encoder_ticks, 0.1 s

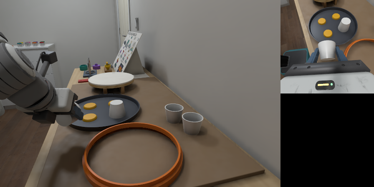R joints 23 38 102 46 66 39, 567 -60 90, 5 69 -72, 100 -4 2, 55. Torso joints 470. Camera 787 -482 316, -5 93 -36, 100 4 -3
2313,2480,3214,2568,2798,2495,55,470

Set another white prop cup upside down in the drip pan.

2264,2454,3191,2484,2787,2537,53,470
